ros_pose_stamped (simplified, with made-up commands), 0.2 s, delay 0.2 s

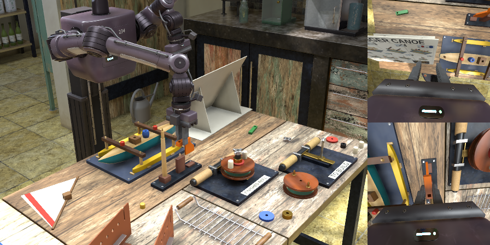R 610 -120 931, 1 -1 -100, 100 0 1, 16. L 394 131 1090, 16 7 -98, 2 -100 -7, 38. Base. Camera 1602 -1200 1677, -61 67 -42, 75 66 -3
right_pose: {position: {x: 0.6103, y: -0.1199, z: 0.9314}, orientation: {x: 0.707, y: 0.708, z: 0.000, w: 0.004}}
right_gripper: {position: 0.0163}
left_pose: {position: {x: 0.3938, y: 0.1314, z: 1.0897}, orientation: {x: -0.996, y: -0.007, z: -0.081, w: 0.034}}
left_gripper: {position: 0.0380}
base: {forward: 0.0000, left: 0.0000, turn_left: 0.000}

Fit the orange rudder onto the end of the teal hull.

right_pose: {position: {x: 0.5622, y: -0.0672, z: 0.9822}, orientation: {x: 0.706, y: 0.708, z: -0.001, w: 0.003}}
right_gripper: {position: 0.0004}
left_pose: {position: {x: 0.4709, y: 0.1591, z: 1.1207}, orientation: {x: -0.984, y: -0.162, z: -0.073, w: 0.021}}
